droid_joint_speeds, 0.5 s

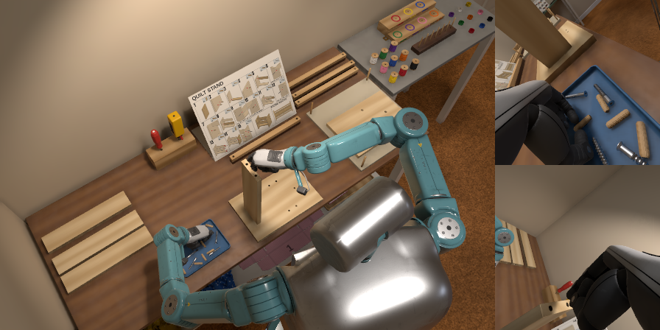R joints 101 17 -87 113 -132 56 -127, 433 114 1223, 34 22 -92, 49 79 37, 0, tips 21 44 80, 17 48 124, 6 44 74. L joints 23 45 -32 70 89 -62 -79, 424 335 819, 0 1 -100, -33 94 1, 5, tips 17 -32 106, 18 -62 107, 6 -43 74. Torso joints 411. Base. Camera -207 349 2397, 48 -16 -86, -34 -94 -2

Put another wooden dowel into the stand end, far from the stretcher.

[0.00, 0.00, 0.00, 0.00, 0.00, 0.00, 0.00, 1.00, 0.000, 0.000, 0.000, 0.000, 0.000, 0.000, 0.000, 0.000, 0.000, 0.00, 0.00, 0.00, 0.00, 0.00, 0.00, 0.00, 1.00, 0.000, -0.005, 0.000, 0.001, 0.010, 0.002, 0.000, 0.000, 0.000, 0.000, 0.000, 0.000, 0.000]
